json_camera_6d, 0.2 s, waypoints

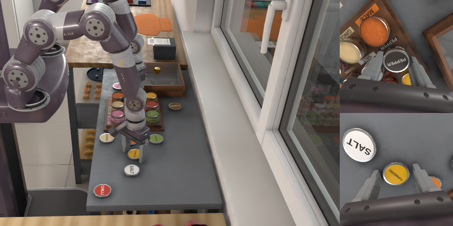R -124 141 1368, -7 83 56, -76 -40 50, 70. L -147 -79 1617, -6 83 55, 63 -40 66, 57. Base. Camera 893, 6 -83 -55
{"right": {"position": [-0.124, 0.141, 1.368], "rotation": [-0.641, 0.392, -0.660, -0.765, -0.401, 0.504], "gripper": 0.070}, "left": {"position": [-0.147, -0.079, 1.617], "rotation": [-0.771, -0.387, 0.506, 0.634, -0.397, 0.664], "gripper": 0.057}, "base": [0.000, 0.000, 0.000]}

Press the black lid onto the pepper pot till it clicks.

{"right": {"position": [-0.123, 0.141, 1.368], "rotation": [-0.641, 0.392, -0.660, -0.765, -0.401, 0.504], "gripper": 0.032}, "left": {"position": [-0.147, -0.079, 1.617], "rotation": [-0.771, -0.387, 0.506, 0.634, -0.396, 0.664], "gripper": 0.065}, "base": [0.000, 0.000, 0.000]}
